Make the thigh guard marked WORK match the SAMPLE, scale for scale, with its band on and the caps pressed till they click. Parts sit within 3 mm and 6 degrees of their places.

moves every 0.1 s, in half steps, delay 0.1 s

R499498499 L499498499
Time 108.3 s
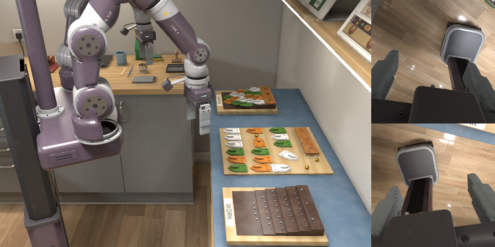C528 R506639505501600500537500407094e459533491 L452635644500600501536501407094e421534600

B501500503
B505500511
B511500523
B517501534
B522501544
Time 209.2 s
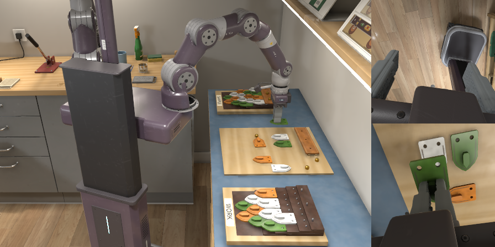C528 R590689601501600501498501400011e547582583 L388648680499600500592501461094e397548628

R475498395e488482442 Le501500499
R475498395
R475498395
R475498395499502501500
R476498393
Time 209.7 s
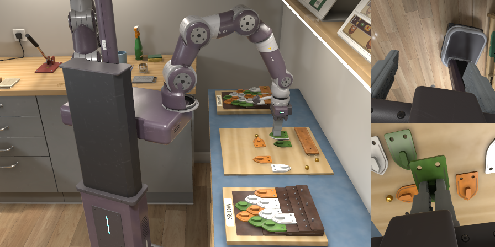C528 R584689573500600501498501400011e544576567 L388648680499600500592501462094e397548628

R475498392
R475498395
R475498395
R475498395
R475498395
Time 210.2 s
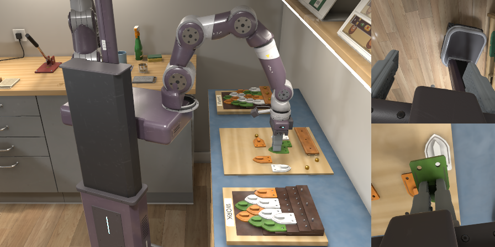C528 R578689545500600501498501400011e542573551 L388648680499600501592501461094e397548628

R478500395
R478500395
R476498393
R475498395
R476500393
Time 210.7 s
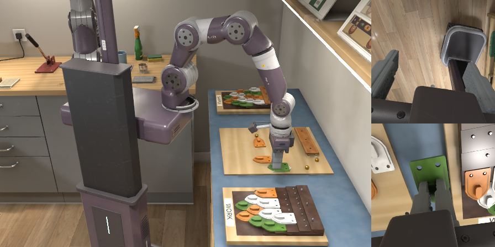C528 R572689517500600501497501400011e538574535 L388648680499600501592501461094e397548628

R477504396
R480516410499500499500
R483528430
R492534459
R497530486
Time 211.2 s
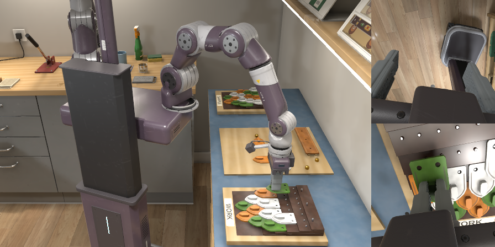C528 R567695493500600501497501400011e536581519 L388648680499600501592501462094e397548628

R499518499
hold
hold
hold
R499504501500502500500
R500510503
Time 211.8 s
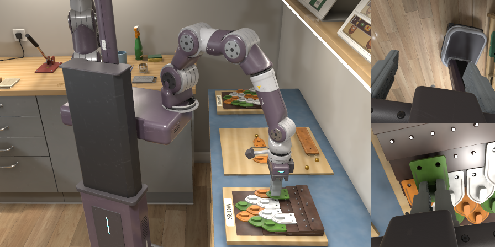C528 R567697493500600500498500400011e537582518 L388648680499600501592501461094e397548628

R500510503
R499510501
R499508501
R500506500
hold
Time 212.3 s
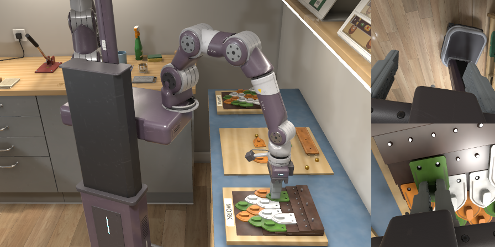C528 R567700494500600500497500400011e538585518 L388648680499600501592501461094e397548628

R499500501
R499500501
hold
R499500501500500500519
hold
R500498500
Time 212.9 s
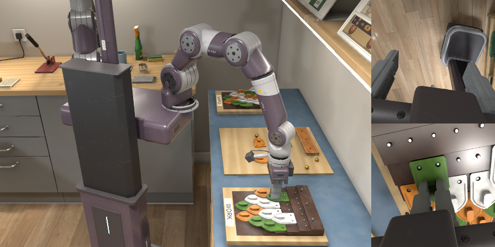C528 R567701494500600500497500400027e538585518 L388648680499600501592501461094e397548628

hold
R499494499
R499472501
R499450507
R497446538
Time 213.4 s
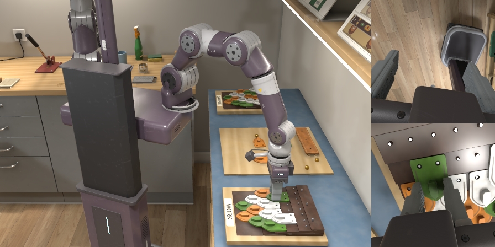C528 R567698493500600500497500400030e537583518 L388648680499600501592501462094e397548628

R497456574501500501532
R498474593
R499490600
R499498603
R498500602501498501500
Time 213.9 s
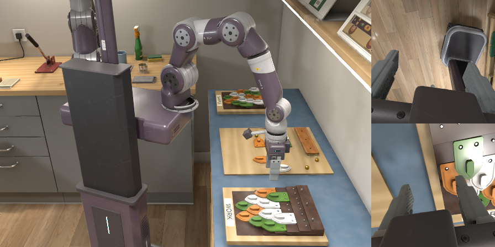C528 R567689512500600499497499400062e535573531 L388648680499600501592501462094e397548628

R496500601
R498498602
R497500603501498499500
R499502603
R499508600
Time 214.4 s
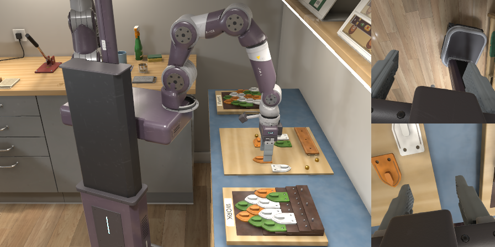C528 R567689543500600499498499400062e537570550 L388648680499600501592501461094e397548628

R499520592e506516552 Le500500500
R496536560
R498542523
R499530504503500500500
hold
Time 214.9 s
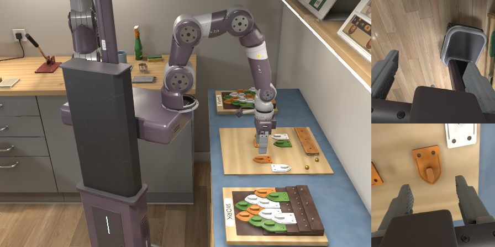C528 R567697559500600499498499400062e540576558 L388648680499600501592501461094e397548628

hold
hold
R500518503500500500468
R503538506
R503542503
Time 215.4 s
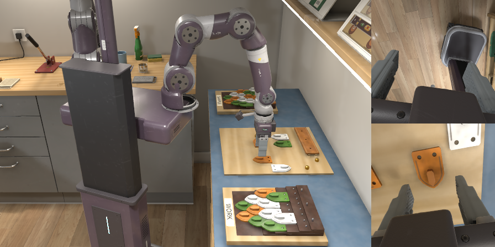C528 R567701559500600500498500400035e543579558 L388648680499600501592501462094e397548628

R501536501
R499524499
R497512500
R499504499
hold
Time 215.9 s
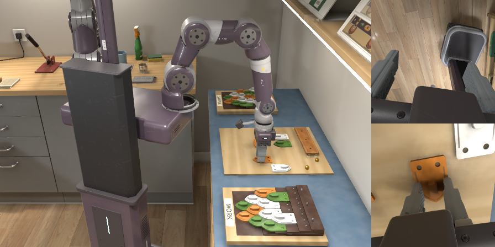C528 R567708560499600500498500400030e546584559 L388648680499600501592501461094e397548628

hold
R499498499500500500470
R499500499
hold
hold
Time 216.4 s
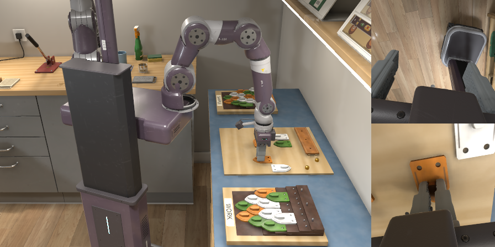C528 R567708560500600500498500400011e546585559 L388648680499600501592501461094e397548628

hold
hold
R500474500
R500444497
R498422485
R496416466
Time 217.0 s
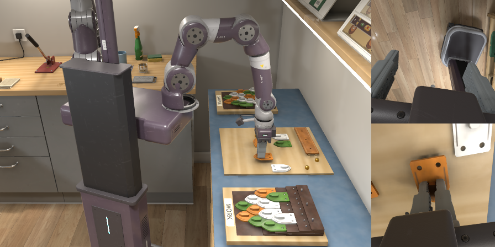C528 R568702560500600500498500400011e543580559 L388648680499600501592501461094e397548628

R496438436
R498468411
R499490395
R499498392499502501500
R499500392
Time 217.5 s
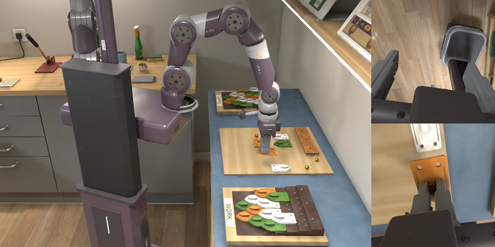C528 R567689542500600501499501400011e536570547 L388648680499600500592501461094e397548628

R498498394
R498498394
R496500393
R498500391499502499500
R499500392
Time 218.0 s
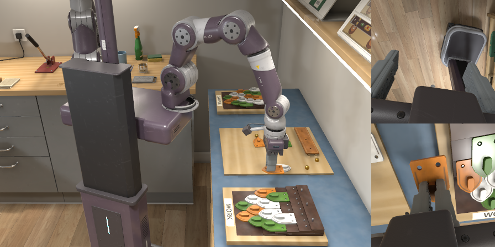C528 R567689510500600501498501400011e535574528 L388648680499600500592501461094e397548628

R499500392
R499502395
R497516410
R498530429
R499534460
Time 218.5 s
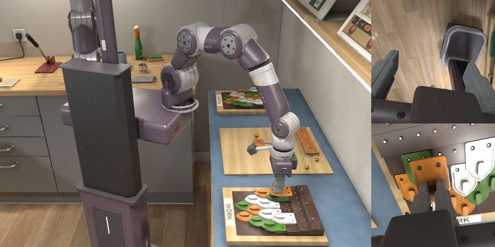C528 R567692484500600501497501400011e535583513 L388648680499600501592501461094e397548628

R498530487
R499518499
hold
hold
hold
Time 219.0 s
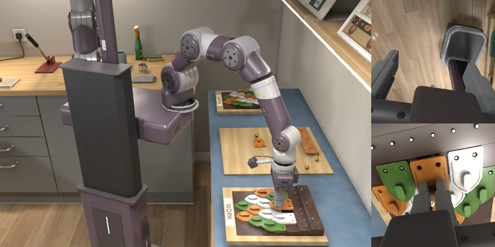C528 R567697481500600500497500400011e536586512 L388648680499600501592501461094e397548628

hold
hold
R500498503
R499498504
hold
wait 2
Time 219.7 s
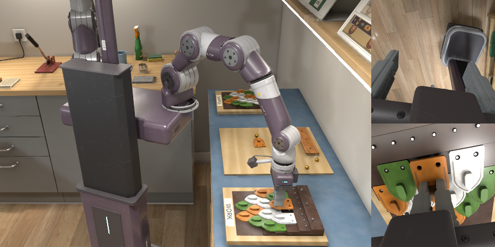C528 R567697481500600500497500400011e536586512 L388648680499600501592501461094e397548628

R499504499
R497510500
R499510501
R500508500
R500508500
R499508501
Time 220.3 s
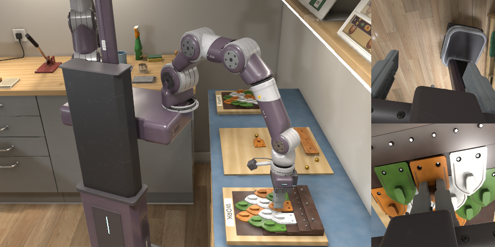C528 R567700481500600500497500400011e536588511 L388648680499600501592501461094e397548628

hold
hold
hold
hold
R499500501500500500519
hold
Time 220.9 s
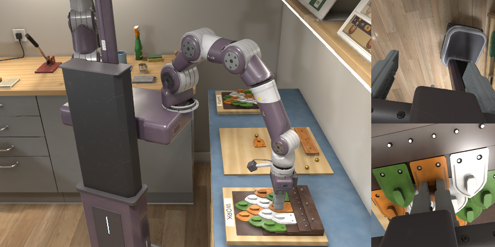C528 R567701481500600500497500400012e537588511 L388648680499600501592501461094e397548628

R499498501
hold
R500482500
R499456501
R499444524500506500500
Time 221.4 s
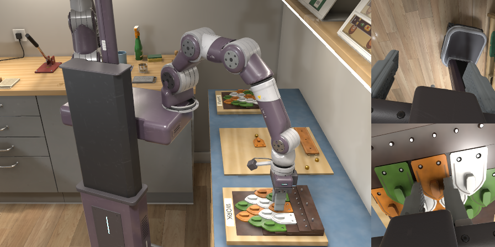C528 R567696481500600500497500400030e536585512 L388648680499600501592501462094e397548628

R499452565500516500500
R500468593500526500532
R502484606500530500500
R502496609501534501500
R501500610501538501500
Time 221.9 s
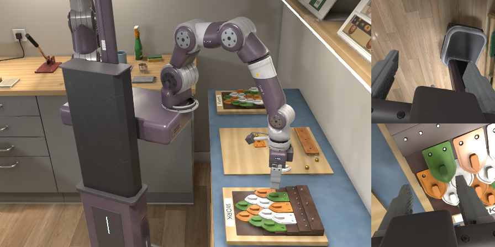C528 R567689502500600499477499403062e535576523 L388648680499600501592501462094e397548628

R501498608501540501500
R501498605503540500500
R501498602503542500500
R499500600503542500500
R501500599501542499500e501496558
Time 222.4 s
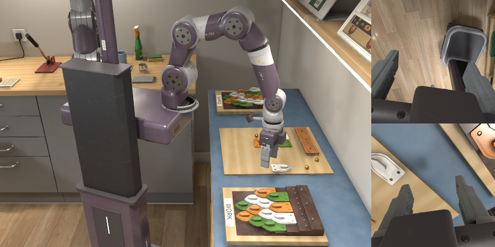C528 R568689530500600499443499418062e537571539 L388648680499600501592501461094e397548628

R502500598500542500500e498498558 Le500502497
R503498599503542500500
R502498600503542500500
R501500602503542500500
R504500605503540500500
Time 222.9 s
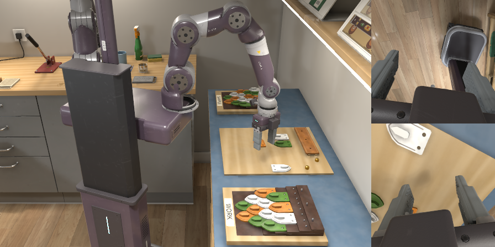C528 R569689557500600499416499446062e537570555 L388648680499600501592501461094e397548627

R504500607501540499500
R504498607501538499500
R502502609503534500500
R502512606503530500500
R502528583503524500500
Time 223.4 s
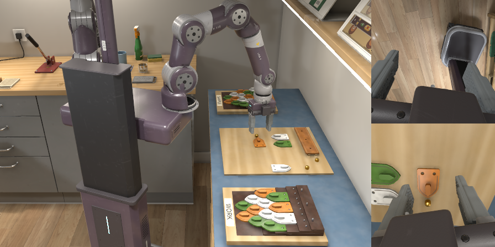C528 R569690586500600499403499477062e537572572 L388648680499600501592501461094e397548627

R500544544503514500500
R500542514503508500500
hold
hold
hold
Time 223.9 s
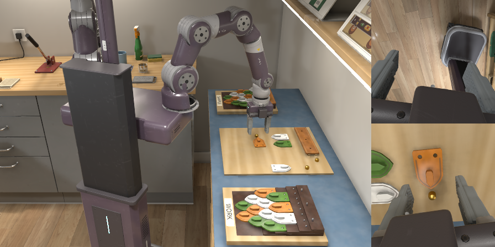C528 R570698594499600500401499487062e540579580 L388648680499600501592501461094e397548627

R499500499
R501504499501502499468
R503512497500510500500
R504520496500514500500
R506524497500512500500
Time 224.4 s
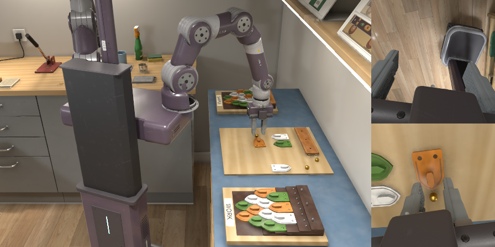C528 R570700594499600500400499492030e541580580 L388648680499600500592501462094e397548627

R504526498501508499500
R500530497
R498528496500502500500
R500518497
R499510499
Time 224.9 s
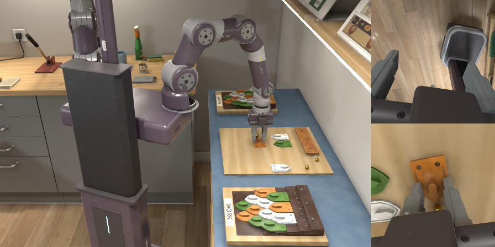C528 R571708594499600500400499497030e545587581 L388648680499600501592501461094e397548627

hold
hold
R499504499500500500470
hold
hold
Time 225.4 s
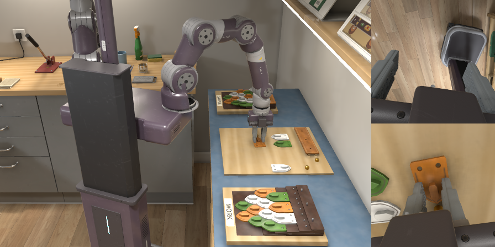C528 R571708594500600500400500497012e545587582 L388648680499600501592501461094e397548627

R501500499500500500500
hold
hold
R501498499500500500510
hold
R499490499500500500484
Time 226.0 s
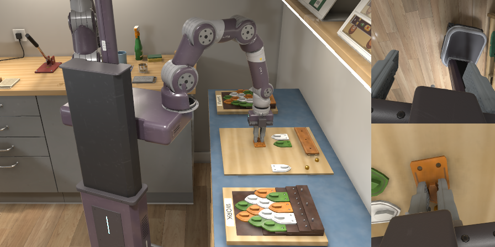C528 R571708594500600500400500497021e545587582 L388648680499600501592501462094e397548627

R499464499
R498436493500496500500
R499418475500486500500
R500422450500478500500
R502450422500472500500
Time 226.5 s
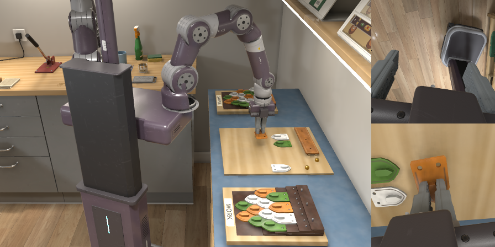C528 R571694591501600500400501491011e540578578 L388648680499600500592501461094e397548627

R501478400499468501500
R502494390499464501500
R503498388499462501500
R500500388497460500500
R502498390497458500500
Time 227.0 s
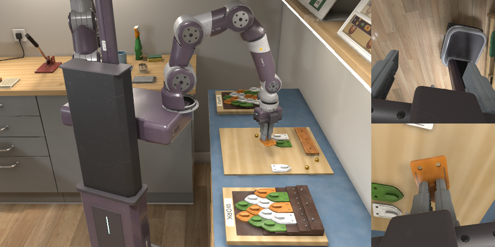C528 R572690564500600501408501460011e539571562 L388648680499600500592501462094e397548627

R500498391497456500500
R502500392497456500500
R502500395499456499500
R502500395500456500500
R501500394499456501500
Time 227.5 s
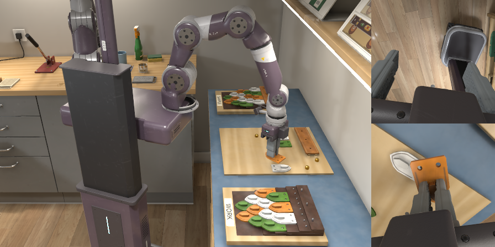C528 R573689533501600502435502424011e539573542 L388648680499600500592501461094e397548627

R502500392497456500500
R503498391497456500500
R502500390497458500500
R503500388499460499500
R502500387499462499500
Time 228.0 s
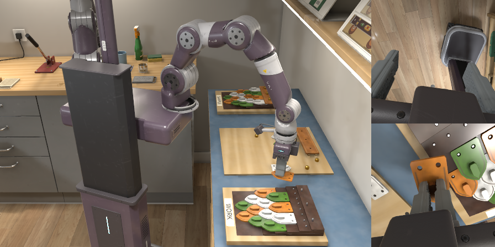C528 R574689503500600501469501405011e539577525 L388648680499600501592501461094e397548627

R500500388497464500500
R503502391497468500500
R504510399499474499500
R501520416499480499500
R498528452497488500500
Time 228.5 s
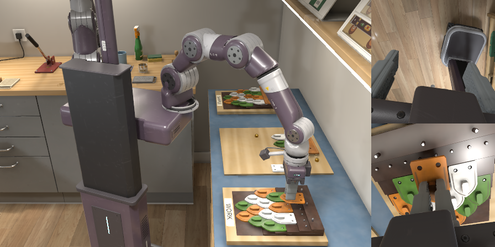C528 R575692476500600502495502400011e539587511 L388648680499600501592501461094e397548627

R498528485
R499516499
hold
hold
hold
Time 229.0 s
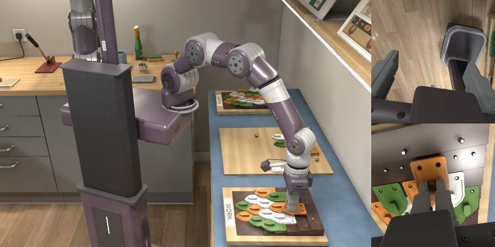C528 R575696474500600500497500400011e539591509 L388648680499600501592501461094e397548627

R500502503
R499506504
R499510504
R499510501
R499508501
R499506501
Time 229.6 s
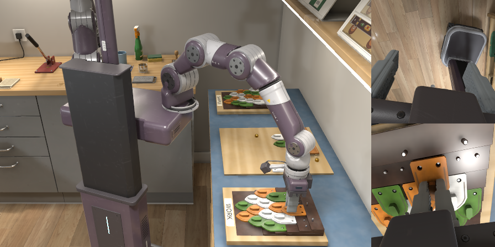C528 R575698475500600500497500400011e540592509 L388648680499600501592501461094e397548627

R499504501
hold
R499500501500498500500
hold
hold
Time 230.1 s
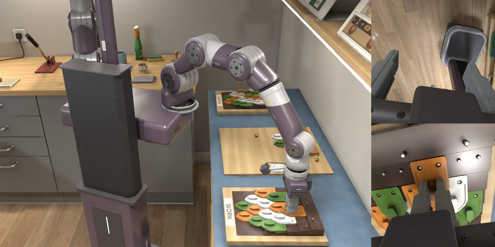C528 R575699475500600500497500400011e540593509 L388648680499600501592501461094e397548627

R499500501500500500519
R499498501
hold
hold
R499494501
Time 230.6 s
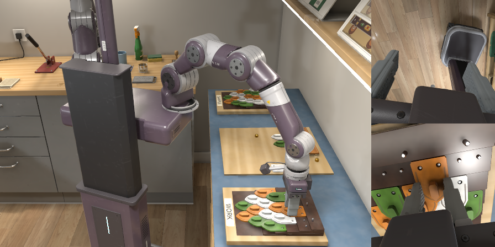C528 R575699475500600500497500400030e540592509 L388648680499600501592501462094e397548627

R499472504
R500450514
R506452546
R510468583501500501532
R514484603
